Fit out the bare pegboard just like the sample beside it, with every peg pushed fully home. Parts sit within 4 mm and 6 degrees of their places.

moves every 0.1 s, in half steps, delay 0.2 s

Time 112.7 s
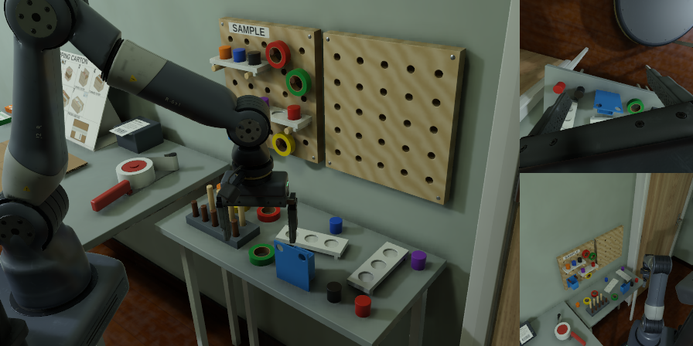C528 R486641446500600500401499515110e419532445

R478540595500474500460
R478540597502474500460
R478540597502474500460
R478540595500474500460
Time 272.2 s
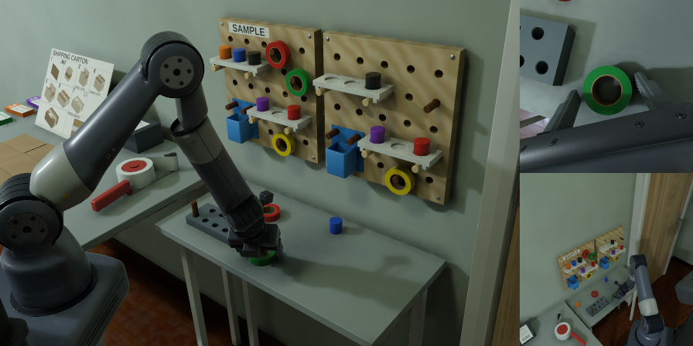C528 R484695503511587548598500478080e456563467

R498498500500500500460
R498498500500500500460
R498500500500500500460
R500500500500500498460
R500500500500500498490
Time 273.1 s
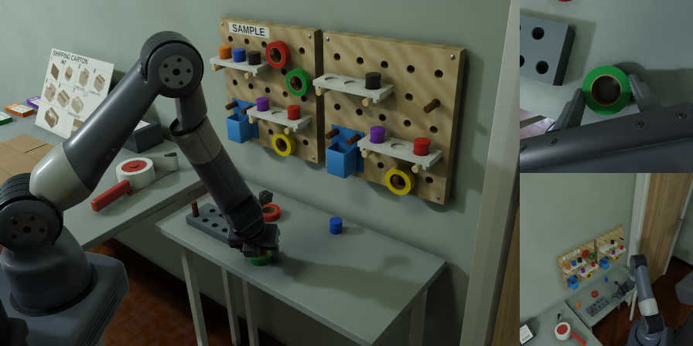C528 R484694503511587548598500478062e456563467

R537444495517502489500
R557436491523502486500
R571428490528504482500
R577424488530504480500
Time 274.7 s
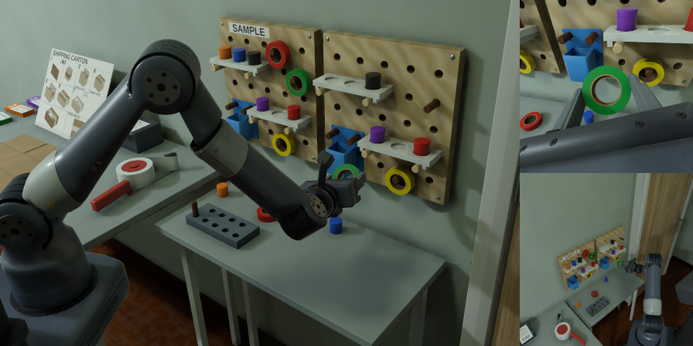C528 R534640494547519586588477458062e458561444

R560430483530506478500
R560428481532506479500
R554428480530506478500
R552430482528506478500
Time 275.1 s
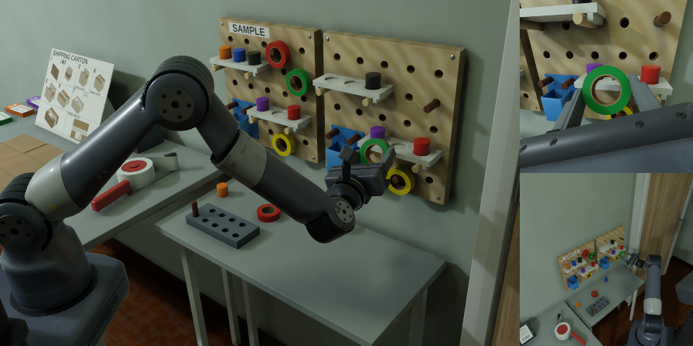C528 R550622490551488585581473447062e463568442

R553434486528506478500
R549446492524506482500
R536460497517504487500
R520476500509502493500
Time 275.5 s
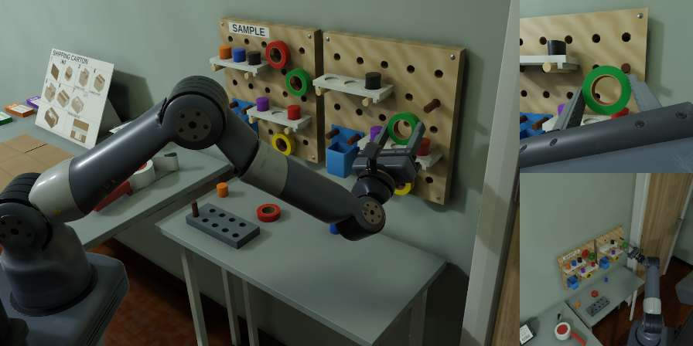C528 R563607486550461577574473438062e468577443

hold
R500496500
hold
R498498502
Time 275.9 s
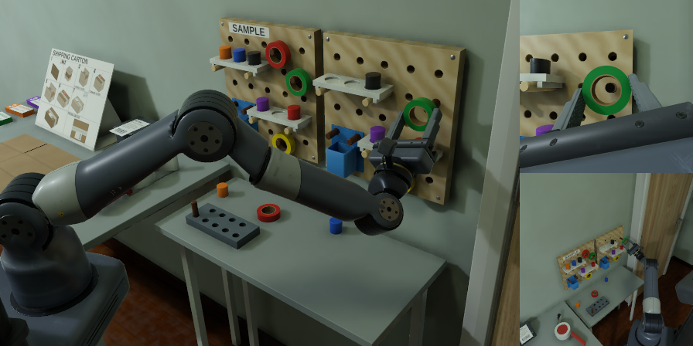C528 R569602486549452573571474435062e471582444

hold
hold
R496498502
hold
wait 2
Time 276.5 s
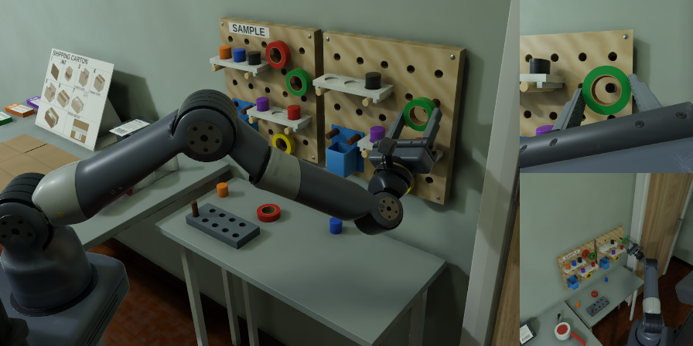C528 R569601486549452573571474435062e470582444

R507500509502500500500
R519500518504500502500
R524500526
R524500526
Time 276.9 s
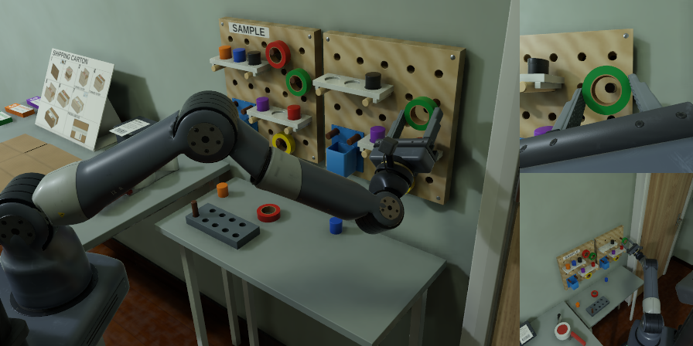C528 R569601487549452573571474435062e471583444

R522506524
R514512519
R507508511
hold
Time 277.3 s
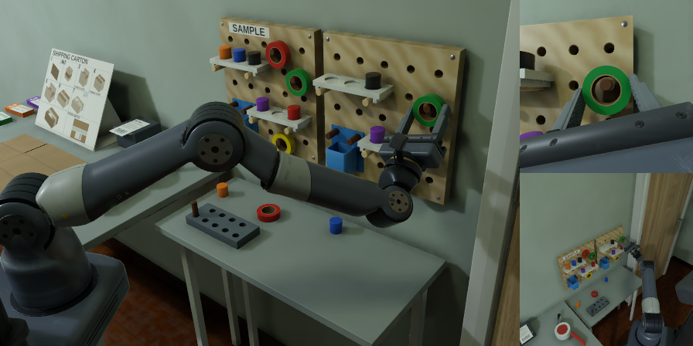C528 R575602493550452572572476435062e473589448

hold
hold
hold
R496498500500500500510
hold
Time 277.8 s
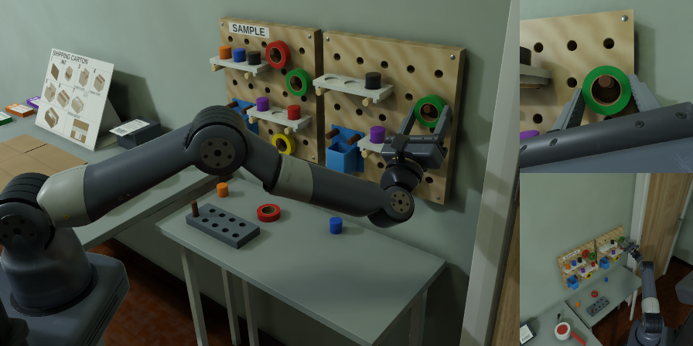C528 R576604494550452572571476434062e474591448

R498498500
hold
R496498498
R483498485
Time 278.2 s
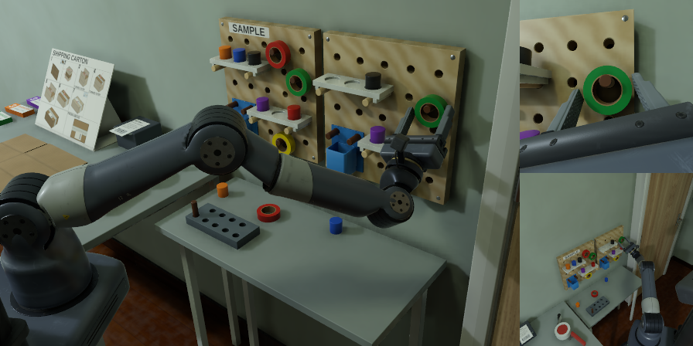C528 R576604494550452572571476434072e474591448

R470500473
R460506477496496502500
R450518492492492503500
R431532508488488503500
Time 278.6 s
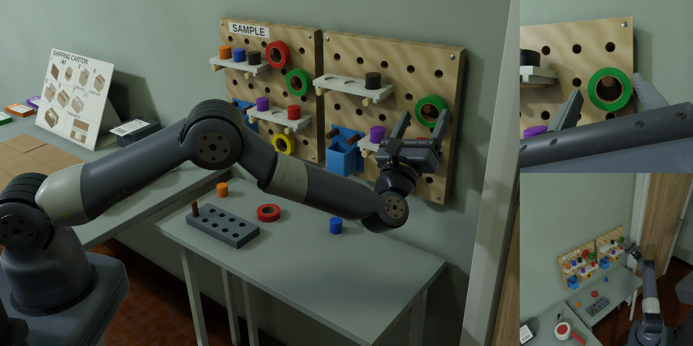C528 R572604490550452572572476435072e473587447

R418540525486482505500
R411544537481478506500
R408544545481478506500
R406544550479476506500
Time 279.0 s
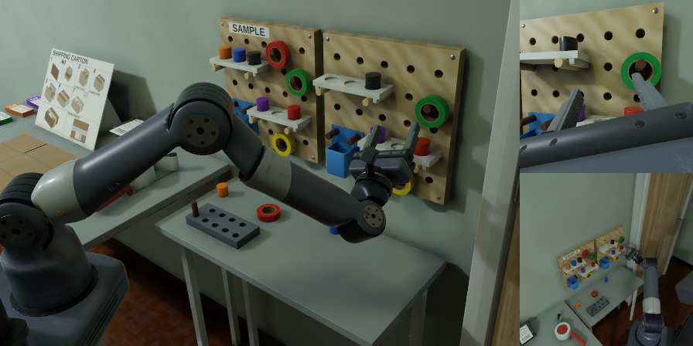C528 R557612493543461581579473445072e469579445

R405546552479476506477
R409544553479476506500
R411546557479476506500
R415550561481476506500
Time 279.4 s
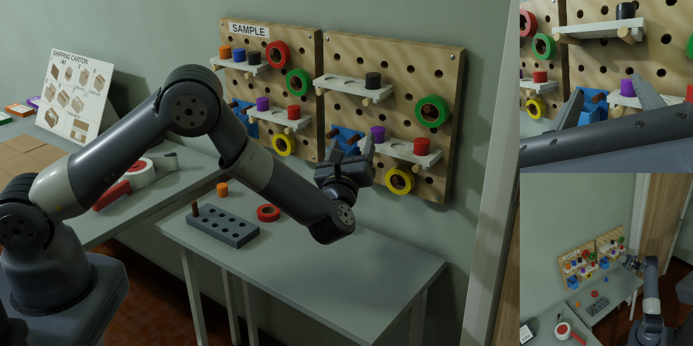C528 R536622503531476592588470463065e465572447

R421552564481476506500
R424554566479476506500
R428556566479478506500
R430558568481478506500
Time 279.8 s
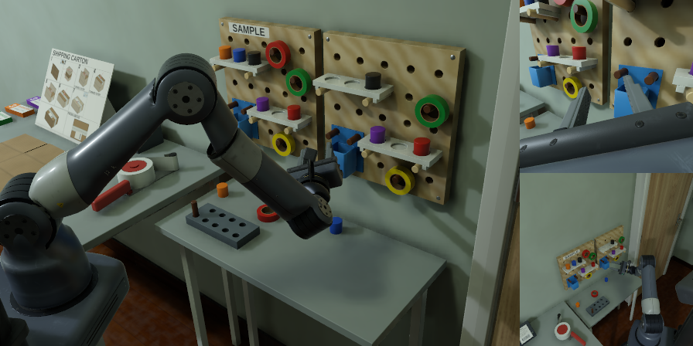C528 R518633516514491599594471484049e463569452

R432556569481478506500
R434554571481478506500
R436554571481480506500
R434556569479480506500
